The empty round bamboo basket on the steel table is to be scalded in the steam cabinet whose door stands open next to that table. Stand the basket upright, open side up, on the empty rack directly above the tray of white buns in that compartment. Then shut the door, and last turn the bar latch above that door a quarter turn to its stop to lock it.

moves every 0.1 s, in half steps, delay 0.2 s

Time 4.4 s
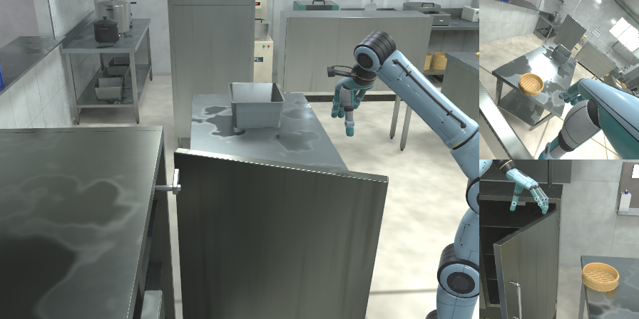C527 R576626558500600500492500600114t518487647i525624648m505625649r485625645l467623622e654642492

hold
R496508512501496502500t500503501i500496501m500496500r500496500l500497501
R490520531504492502500t500507501i500493501m500493500r500493500l500495503
R481540558507484503500t500510501i500490501m500490500r500490500l500493504
R473558581509478506500t500511500i500490500m500489500r500490500l500494503
R468574596512472507500t500511500i500490500m500489500r500489500l501494503
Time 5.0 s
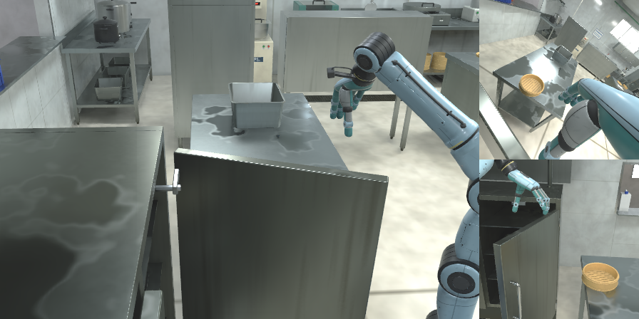C527 R574629562499600501489499599105t518494648i525616650m505618649r485618645l466619625e655642491

R467584604514468510500t500510500i500490500m500489500r500489500l500495502
R466590607514466510500t500511500i500490500m500489500r500489500l500494502
R466594607515466512500t500511500i500490500m500489500r500489500l500491502
R467598604515468512500t500510500i500490500m500489500r500489500l500490501
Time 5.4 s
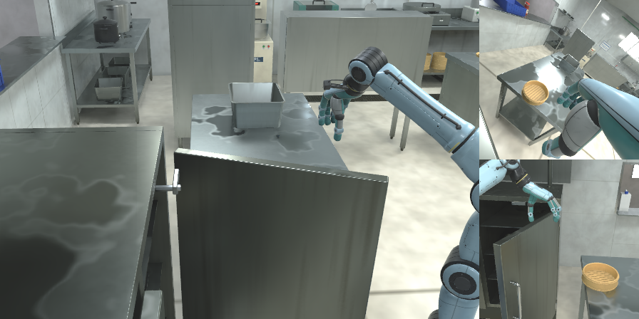C527 R569641578495600506473493596079t518507648i525603650m505604649r485604645l467610629e657642489

R468602603515468512500t500510500i500490500m500489500r500489500l500490500
R469606601517468510500t500509500i500495500m500495500r500495500l500490500
R472608598517468510500t500502500i500495500m500495500r500495500l500495500
R473610596517466510500t500502500l500495500
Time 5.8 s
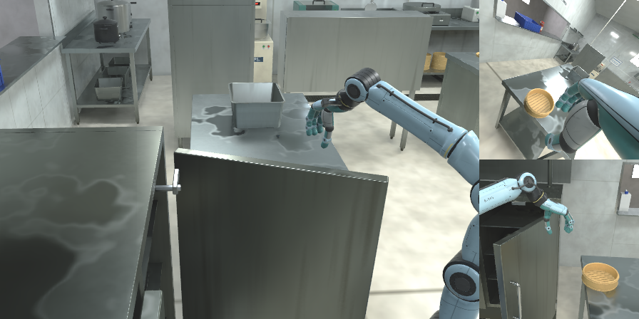C527 R563656594489599511457485589054t518520648i525592650m505591649r485592645l467596630e657642488

R473612593515466512500t500502499i500496499m500498499
R473616593515468512500t501513498i500492498m500497499l500498500
R474618590515468512500t500502500i500499500m500499500
R475620589515468512500t500505500i500498500m500498500
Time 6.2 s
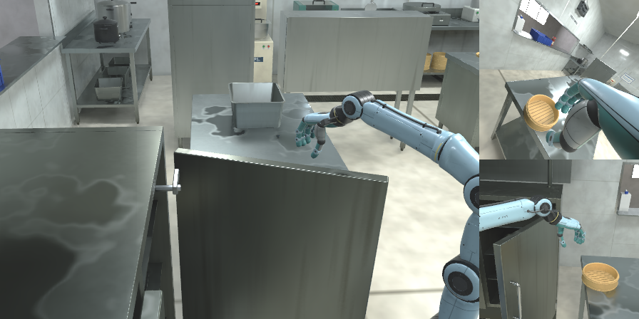C527 R558673608481597516442476578046t518524647i525587649m505588648r485589645l467592630e653642491

R476622586514468510500t499495501i500504501m500501501
R478626582514468510500
R478628582514468510500
R479626577514470510500t500498500
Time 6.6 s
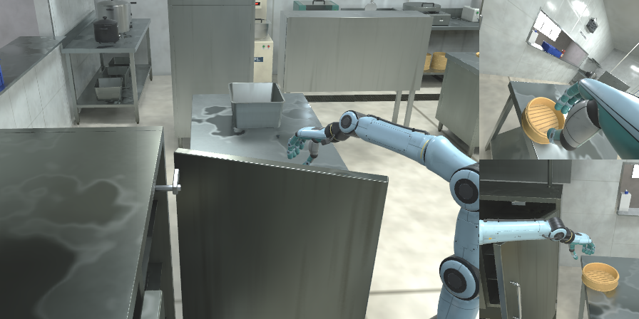C527 R554691621474595518430468564045t518525648i525588649m505588649r485589645l467592630e648643501

R480622574514470510500
R484606562513474508500
R487584549510480508500
R491554533506486506500
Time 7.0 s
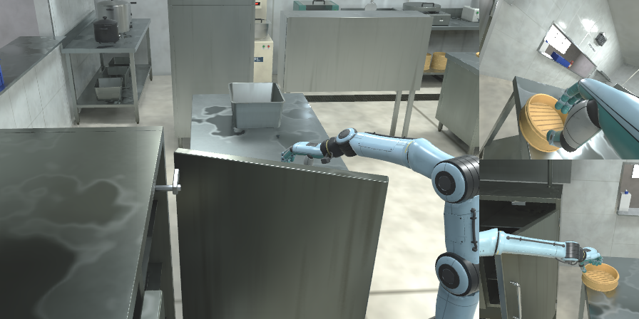C527 R550710633467592520423461550047t518523648i525588649m505588649r485589645l467592630e642646514

R495530518
hold
R499504503501500502500
hold
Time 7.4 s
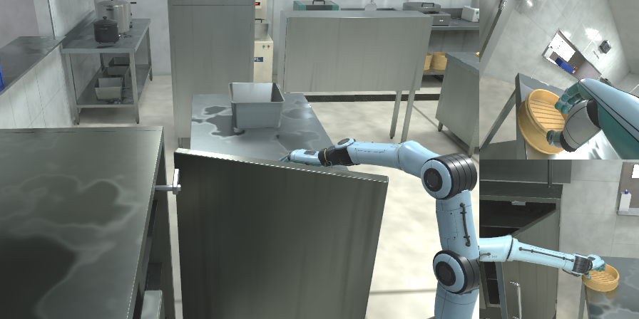C527 R549717637463591520421458544048t518523648i525588649m505588649r485589645l467592630e640649520

R500500500
hold
hold
R500514500
R501534502
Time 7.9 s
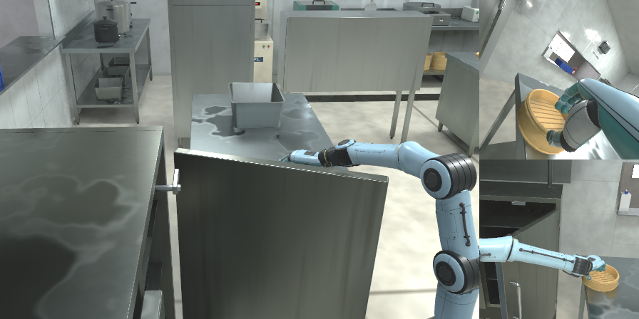C527 R549717637463591520421458544048t518523648i525588649m505588649r485589645l467592630e640649520

R501558502
R501574502
R501576502
R503568501i500499500m500499500l500499500
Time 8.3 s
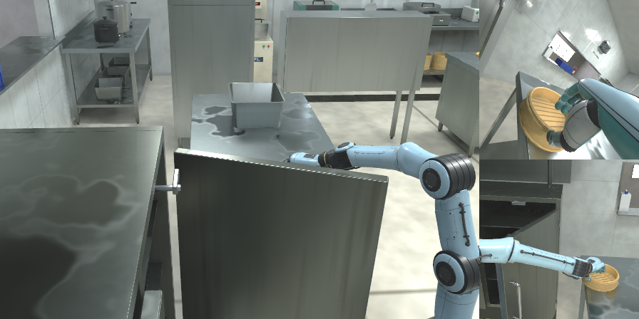C527 R549722637463591520421458544048t518523648i525588649m505588649r485589645l467592630e639650522

R503550501t500504500i500496500m500496500r500496500l500496500
R503530501t500505500i500494500m500495500r500495500l500495500e496500512
Rt500505500i500494500m500495500r500495500l500494500
R500506500t500504500i500494500m500495500r500495500l500495500
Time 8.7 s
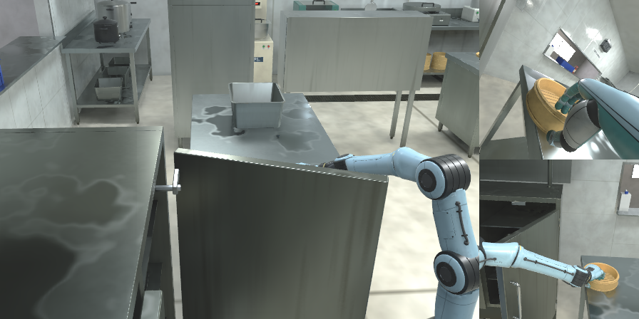C527 R549732637463591520421458544044t518525648i525586649m505586649r485587645l467589630e638651525

Rt500504500i500494500m500495500r500495500l500500501
Rt500504500i500494500m500495500r500495500l500501500
Rt500504500i500494500m500494500r500495500l500502500
Rt500504500i500494500m500494500r500495500
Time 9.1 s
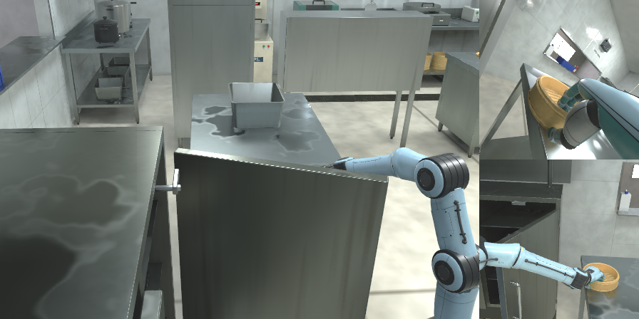C527 R549734637463591521421458544031t518530648i525578649m505580649r485581645l467586630e637651525

Rt500504500i500494500m500494500r500495500
Rt500504500i500494500m500494500r500495500
Rt500504500i500494500m500494500r500495500
Rt500504500i500494500m500494500r500495500
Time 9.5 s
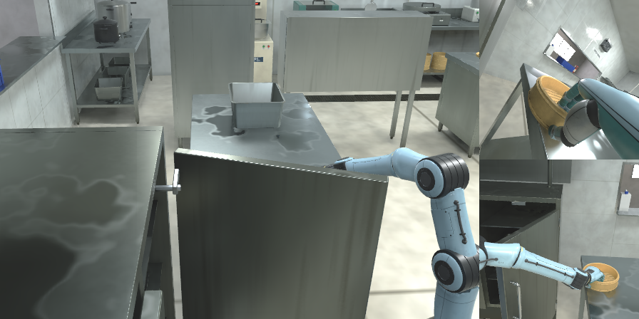C527 R549734637463591520421458544019t518535648i525571650m505573649r485575645l467587630e637651525

Rt500504500i500494500m500494500r500495500
Rt500505500i500499500m500494500r500495500
Rt500501500i500497499m500499500r500494500
R500500500t501515495i499490496m500497498r500492500l500499500
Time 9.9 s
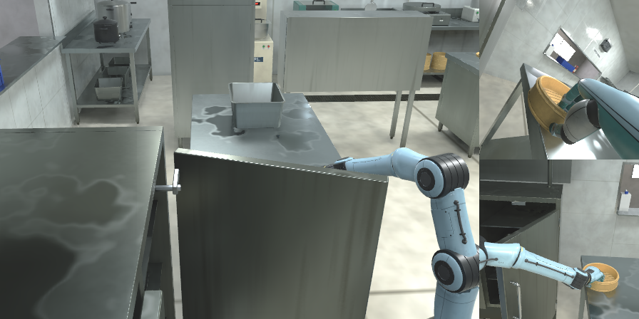C527 R549734637463591520421458544009t518538648i525566650m505565650r485569645l467587630e637651525

Rt503528489i499482493m500494496r500493500
Rt504537483i498479491m501492495r501494497l500498500
Rr501493497l500498500
Rt504535484i499479491m501492497r501493497l500498500
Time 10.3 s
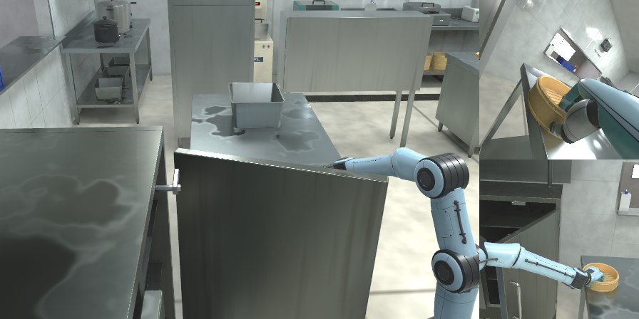C527 R549734637463591520421458544003t518541648i525563649m505562648r485563646l467586630e637651525

Ri504477489m500492496r500498499l500498500
Rt502532485i502475489r500499500l500498500
Rt499533485i497477490m500494497r501496498l500498500
hold
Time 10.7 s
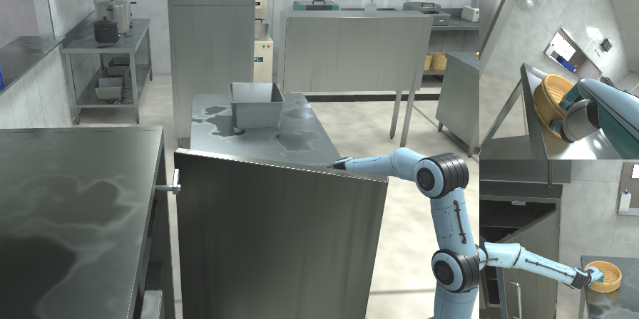C527 R549734637463591520421458544001t522543647i526564650m505561648r485561645l467584630e637651525

Rt499533485i499476489l500498500
R500496500
hold
Rt498533485i497477489r500497498l500498500
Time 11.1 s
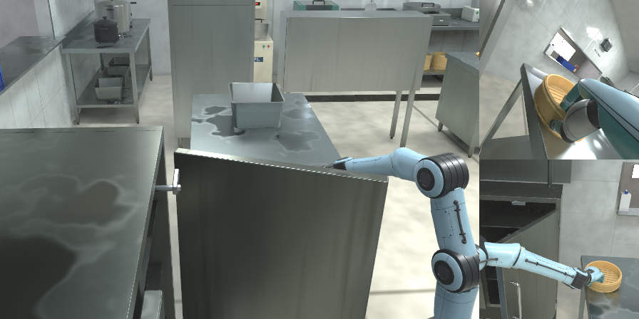C527 R549734637463591520421458544001t521544647i525564650m505561648r486559644l467582630e637651525

hold
hold
R502478499l501497500
R502458499
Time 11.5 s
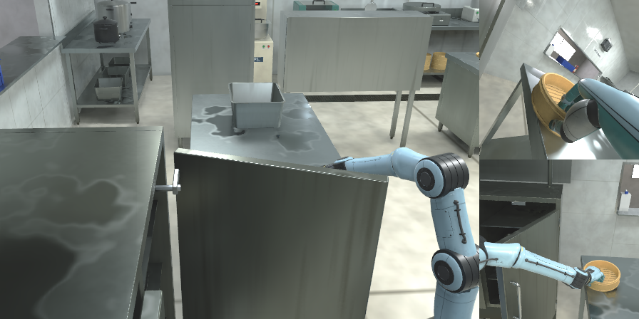C527 R549734637463591520421458544001t521543647i527564650m505561648r485561645l467580630e637651525

R503428493502500499500
R505408487501500497500t497533485l500498499
R508398480
R510400476498500497500
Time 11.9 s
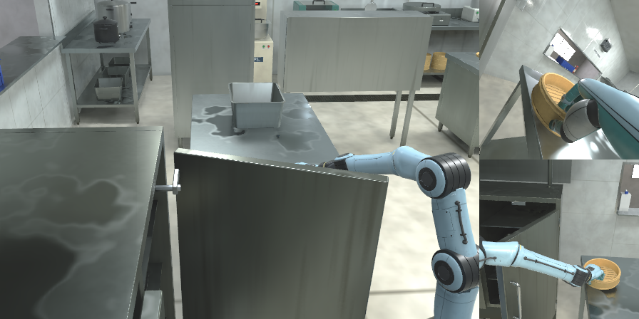C527 R549727637463591520421458544001t521543647i527564650m505561648r485561645l467577630e639649522

R510418476498500497500
R508440480
R507464488
R504480495t496533485r501495498
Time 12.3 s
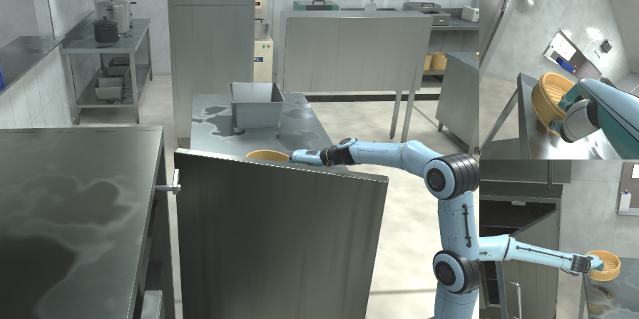C527 R551713634465592519420460545001t521543647i527564650m505561648r485561645l467576629e641647516

hold
hold
hold
hold
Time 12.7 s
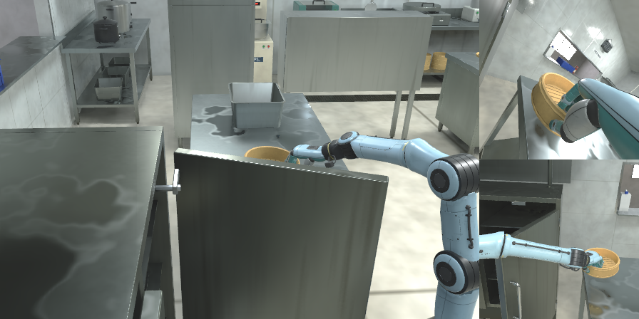C527 R551710632466592519420461545001t521543647i527564650m505561648r486561645l467576629e642646515

R500476486500500500500
R500450471499498498500t495532485l501499500
R498414451
R498390439498498497500
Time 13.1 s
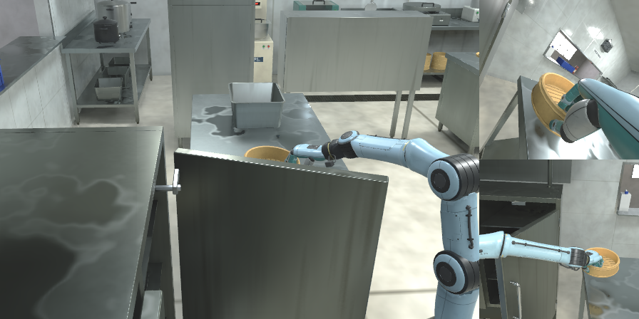C527 R551707631466592519419461545001t521543647i527563650m505561648r486561645l467576629e642646514

R498374429498498497500
R497366425498498497500
R498364422498498497500
R499364419499498496500
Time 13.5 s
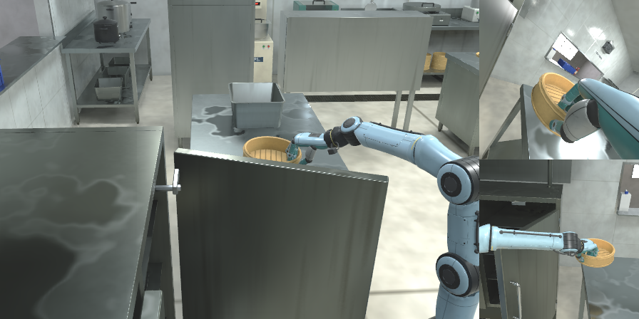C527 R551690621468593517418463544001t521543647i527563650m505561648r486561645l468576629e646644505

R499368412498496497500
R498372407498496497500t494532485i496477489r501494497
R500378399498496497500
R498384393498496497500
